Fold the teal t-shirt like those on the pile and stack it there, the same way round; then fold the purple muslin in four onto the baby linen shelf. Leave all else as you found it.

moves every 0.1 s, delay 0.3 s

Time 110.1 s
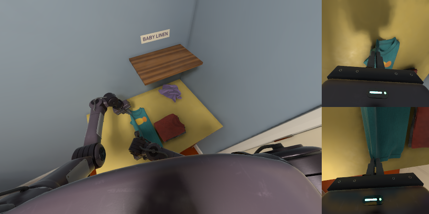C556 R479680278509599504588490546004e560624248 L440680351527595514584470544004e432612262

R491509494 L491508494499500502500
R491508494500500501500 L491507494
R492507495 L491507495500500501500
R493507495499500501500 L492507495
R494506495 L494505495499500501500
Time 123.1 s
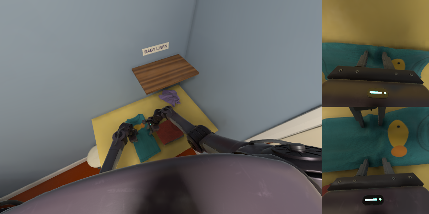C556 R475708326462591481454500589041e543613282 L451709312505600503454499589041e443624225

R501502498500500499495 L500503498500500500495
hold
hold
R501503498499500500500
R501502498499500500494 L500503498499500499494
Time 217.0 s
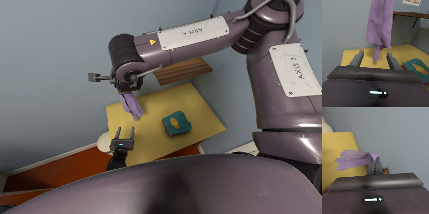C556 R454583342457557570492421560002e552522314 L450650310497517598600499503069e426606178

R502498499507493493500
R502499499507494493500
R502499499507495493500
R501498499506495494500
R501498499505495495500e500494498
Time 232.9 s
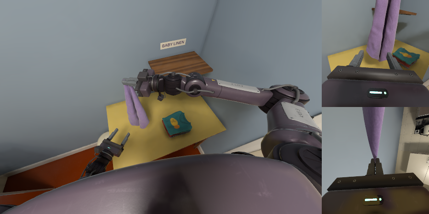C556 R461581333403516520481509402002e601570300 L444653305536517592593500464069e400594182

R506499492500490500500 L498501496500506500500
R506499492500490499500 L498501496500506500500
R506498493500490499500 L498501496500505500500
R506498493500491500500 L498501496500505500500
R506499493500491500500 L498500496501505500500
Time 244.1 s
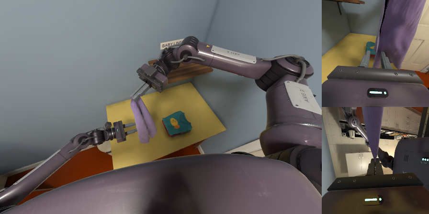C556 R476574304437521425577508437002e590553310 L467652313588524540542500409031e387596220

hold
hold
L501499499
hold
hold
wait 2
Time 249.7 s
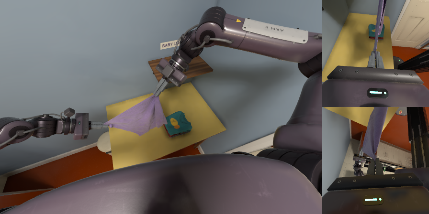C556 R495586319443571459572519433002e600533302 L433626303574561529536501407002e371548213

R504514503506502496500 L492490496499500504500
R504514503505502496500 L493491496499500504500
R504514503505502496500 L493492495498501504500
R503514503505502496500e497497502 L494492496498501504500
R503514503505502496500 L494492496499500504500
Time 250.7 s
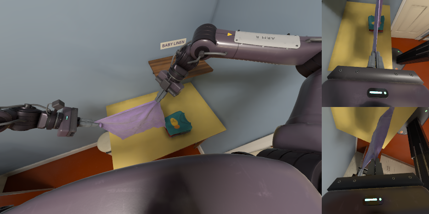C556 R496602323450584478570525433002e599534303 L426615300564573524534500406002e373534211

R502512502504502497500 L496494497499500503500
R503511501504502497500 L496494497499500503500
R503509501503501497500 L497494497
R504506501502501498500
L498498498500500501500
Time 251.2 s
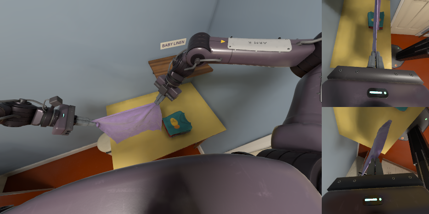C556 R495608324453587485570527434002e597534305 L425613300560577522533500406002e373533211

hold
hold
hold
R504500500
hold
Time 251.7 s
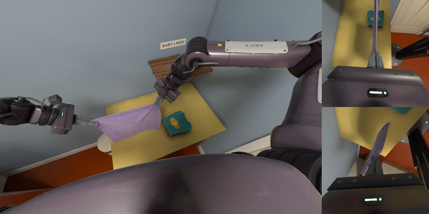C556 R495611324454588488570528434002e596535305 L424611299559578521533500406002e373533211

R504501500 L498500497
R506503496 L499502494
R507506492 L501504490
R507508490 L502505489
R508508490 L503506488
R508508490500501498500 L503507487
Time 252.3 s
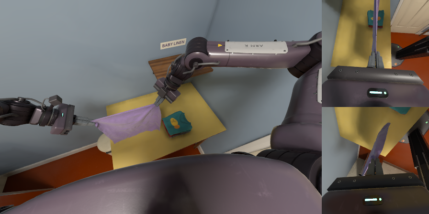C556 R495612323454588488570528434002e597535305 L425612298559578521533500406002e373531210

R507509490 L503508487
R507510489 L502508488
R508510488 L503508487
R508510488 L504508486500499501500
R508510488500502499500 L504508486
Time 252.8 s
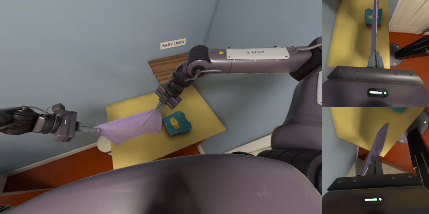C556 R497616318454588488570527434002e598537304 L427616293558578521533500406002e374528209

R507511488 L503509487
R507511488 L503510487
R507511488 L503510487
R507511489e501500499 L503510487
R508511488e502501498 L503510487
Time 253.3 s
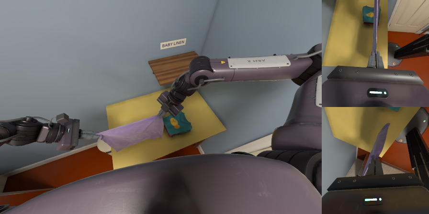C556 R499621312454588488569527433002e601540303 L429621287558579521534500406002e376525208

R508511488 L503510487
R507511487 L503510486
R508510487 L503509486
R508511488 L503510487
R507511490 L502510489
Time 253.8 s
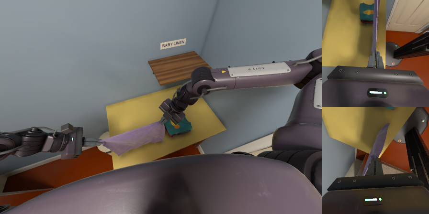C556 R501627306454588488569527433002e603542302 L431627281558579521534500406002e376524207

R505511492 L501510490
R505510494 L500510493
R504510497 L500510496
R503510501 L498509499
R502510505 L496509503
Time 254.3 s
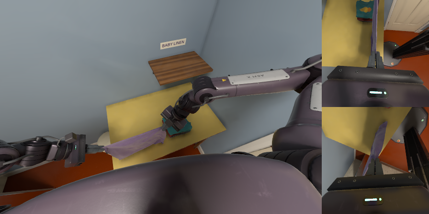C556 R503632300454588488569527433002e605545301 L433632275558579521534500406002e376524208

R501510508 L496509507
R500509510501501498500 L495508510
R499509512 L494508510
R499509512 L494508510
R500509510 L495508509
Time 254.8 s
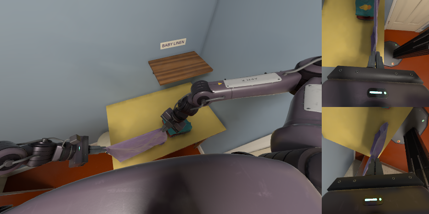C556 R503638302454588488569527433002e602548303 L433638277558579521534500406002e373532210

R500508510 L495507508
R500508510 L495507508
R501508509 L495507508
R501508509 L496507508
R501508509 L495507507
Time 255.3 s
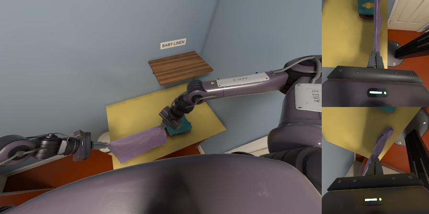C556 R500643308455589489569527433002e599550305 L431643283558579521534500406002e371541211

R501507509 L495507507
R501507509 L496506507
R501507508 L496505507
R501506508 L496505506
R501506508 L495505506
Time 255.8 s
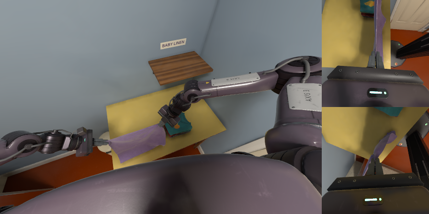C556 R499647313455589489569527433002e596551307 L429647288558579521534500406002e371549212

R502505508 L496505506
R502505507 L496504506
R502505506 L496504505
R502505506 L497503504
hold
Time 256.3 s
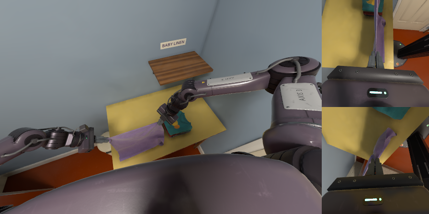C556 R498650317455589489569527433002e593553309 L428650292558579521534500406002e371556214

L498500500
hold
hold
hold
hold
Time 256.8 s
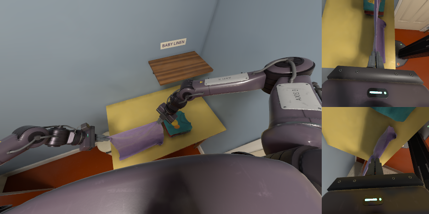C556 R497651318455589489569527433002e592553309 L427651294558579521534500406002e371559214

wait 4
R503496498 L499495496
R503491495 L499490493499500501500
R503488493e501492500 L499487492
R502487492e500491501 L499486492500500500500
R502486492 L500485491
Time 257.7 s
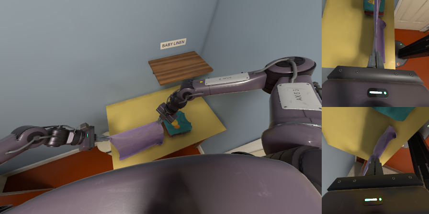C556 R497650318455589489569527433002e593553309 L427650293558579521534500406002e371558214

R502486491 L501484490
R502485491500500500500 L501484490
R502484490 L501483489
R502484489 L502483489
R503484488 L503483489
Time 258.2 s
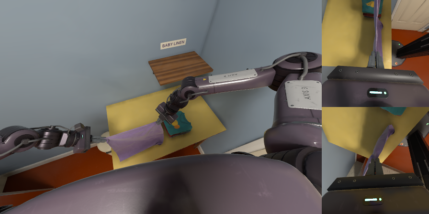C556 R496642313455589489569527433002e595549308 L427642288558579521534500406002e371545212

R504484488 L503483488
R504484489 L504484488
R505485489 L504485489
R505486489 L504485489
R505487489 L504486489
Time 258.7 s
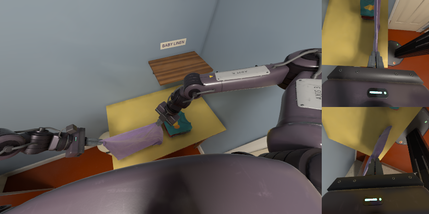C556 R497634308455589489570527433002e597546306 L428634283557579521534500406002e373533209

R505488489 L505487489
R505489489 L505488489
R505490490 L504489490
R504491491 L504491491
R504492491 L504492492
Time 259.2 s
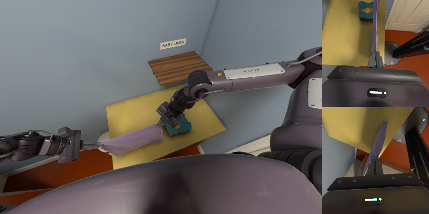C556 R499626302455589489570527433002e601543303 L430626277557579521534500406002e378520205

R504493492 L503493493
R503495493 L503494493
R502497496
L501498498
hold
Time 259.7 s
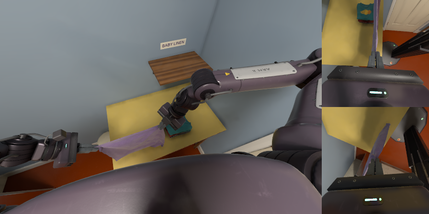C556 R500622298455589489569527433002e603541302 L432622274557579521534500406002e382515202

hold
hold
hold
hold
hold
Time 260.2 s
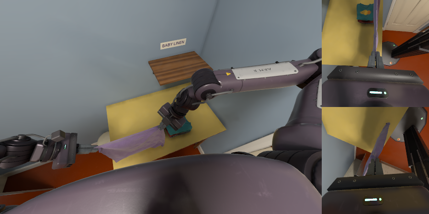C556 R500622298455589489569527433002e603541301 L432622273558579521534500406002e382515202

hold
hold
hold
hold
hold
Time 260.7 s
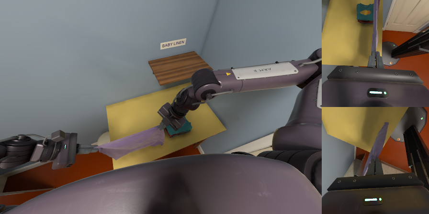C556 R500622298455589489569527433002e603541302 L432622273558579521534500406002e382515202

hold
hold
hold
hold
hold
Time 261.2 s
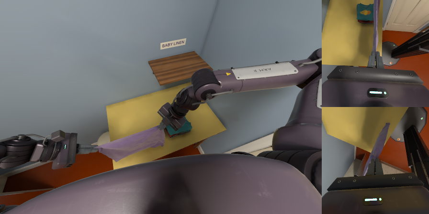C556 R500622298455589489569527433002e603541302 L432622273558579521534500406002e382515202

hold
hold
hold
hold
hold
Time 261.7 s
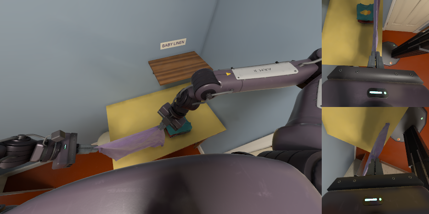C556 R500622298455589489569527433002e603541302 L432622273558579521534500406002e382515202

hold
hold
hold
hold
hold
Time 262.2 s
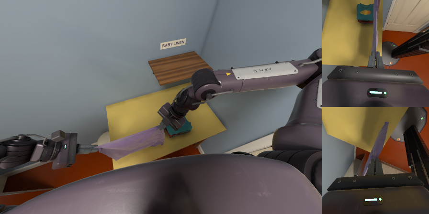C556 R500622298455589489569527433002e603541302 L432622273558579521534500406002e382515202

hold
hold
hold
hold
hold
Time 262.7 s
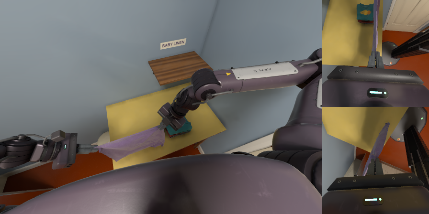C556 R500622298455589489569527433002e603541302 L432622273558579521534500406002e382515202

R502502499 L501502499
R501505499 L501505499
R500506500 L500506500500501500500
R500506501 L500506501
R500506501500500500500 L500507501
R500507501 L500507501
R500508502 L500507501
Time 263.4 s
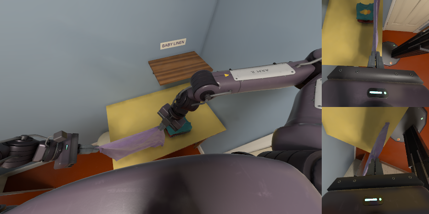C556 R500624298455589488570526433002e603542302 L432624274558579520533500406002e380517203

R500508502500499501500e498502502 L500508502
R500508504e497501502 L499508504
R499508506500500500500 L499508506
R498508508 L498508507
R498509509 L497509508
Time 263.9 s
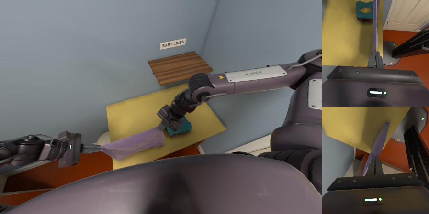C556 R499629299455588488570527434002e601544303 L431629275558579520533500406002e377522206

R497509510 L496509510
R497510511 L497509511
R498510511 L497509511
R497510511 L496510511
R497511512 L496511511
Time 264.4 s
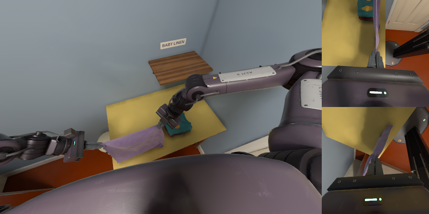C556 R497634305455588488570526433002e598546306 L429634281558579520533500406002e374531209

R497511511501500499500 L497511511500500501500
R498511511 L497511511500500502500
R498511511 L497511511
R497512512500500499500 L497511510499500502500
R497512511 L497512511
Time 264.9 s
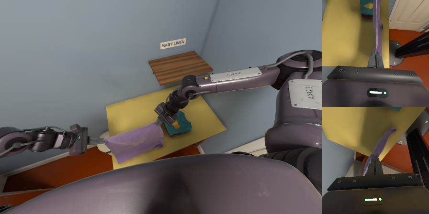C556 R495640311456589488570526434002e593548309 L427640288557579520533500406002e371544212

R497512511501500499500 L496512511500500502500
R497512512501500499500 L496512511500500502500
R498512512501501499500 L497512511
R498513511501501499500 L497512511499500502500
R497512511501500499500 L497511511
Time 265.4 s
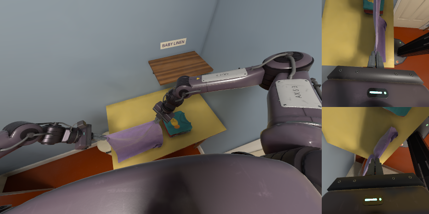C556 R492647318457590488571525434002e587551312 L424647294555581519533500406002e371559215

R497512511 L497511511500500502500
R497511511500500499500 L497511510500500502500
R498511511 L497511510
R498511510501500499500 L497511510500500502500
R498511510501500499500 L497511510
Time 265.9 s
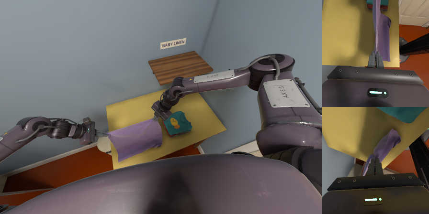C556 R490654324459590489571524434002e582554314 L423654300553583518533500406002e373569219

R498510510501500499500 L497510509499499502500
R498510509501500499500 L497509509
R498510509 L498509509500500502500
R498509509500500499500 L498509508
R498508508 L498509508500500501500
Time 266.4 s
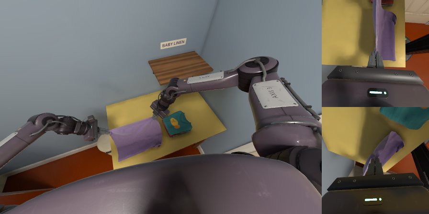C556 R488661331461591490572523434002e575558315 L420661307551585518533500406002e376578225

R498508507501500499500 L498508508499500501500
R499508507 L498508507
R499508507500500499500 L499507506500500502500
R499507507 L499507506
R499506506 L498506506
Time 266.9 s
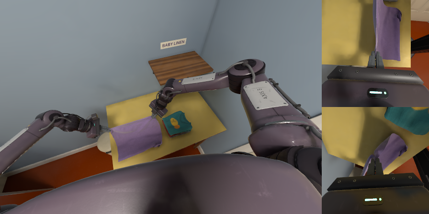C556 R486666336463592490572522434002e570560316 L418666312549586517533499406002e379583231

R499506505501501499500 L499505505500500501500
R499505504 L499505504
R500503502
L501500500
hold
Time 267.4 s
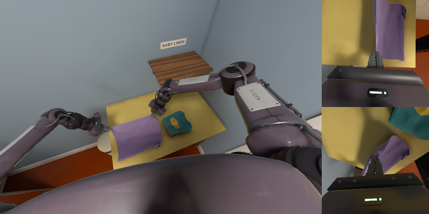C556 R485670339464593490572521434002e566562316 L417670315547586516533500406002e380585234

hold
hold
hold
hold
hold
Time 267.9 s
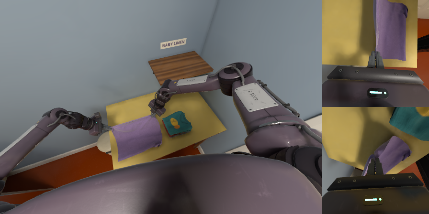C556 R485671340464593490572521434002e565563316 L417671316547587517533500406002e381585234

hold
R502493496500500501500 L502493496500500499500
R504487493 L503487492
R505485491500500501500 L504484490501500499500
R505484489499499502500 L505483489501500498500
R505482489 L505482489500500497500
R505481489500500502500 L504481489500500498500
R505480489500500502500 L505481488501500498500
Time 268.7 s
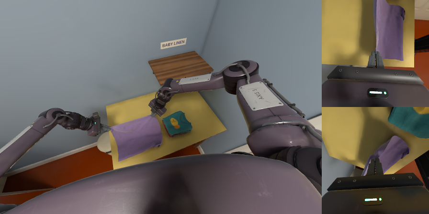C556 R486666337463592490572522434002e570560316 L418666313548586517533500406002e378582230

R505479488499500502500 L505479487501500497500
R505478487499500502500 L505478486501500497500
R506478486500500502500 L505477486501500497500
R506478486500500503500e514487496 L506476486501500497500
R506477486499500503500e514489496 L506476486501500497500
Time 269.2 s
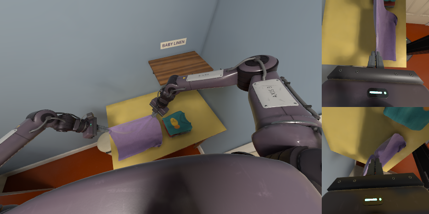C556 R488656332460591489571524434002e577555315 L420657308552583518534499406002e375576224

R506476486499500502500e514491495 L506476486501500497500
R506477485499500502500e515491495 L506477485501500497500
R506477486 L506476486
R507478486 L506477485
R506477486 L505477485
